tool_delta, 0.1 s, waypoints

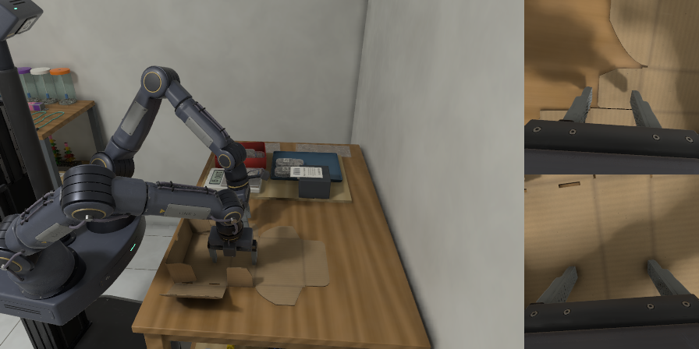R -79 724 819, 2 96 26, 100 0 -8, 102. L -50 710 990, 18 98 -8, -6 -7 -100, 55. Base. Camera 741, 0 48 88, 100 0 0

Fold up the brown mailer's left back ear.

R498497516500500500501 L498507517500500501500 B500500500
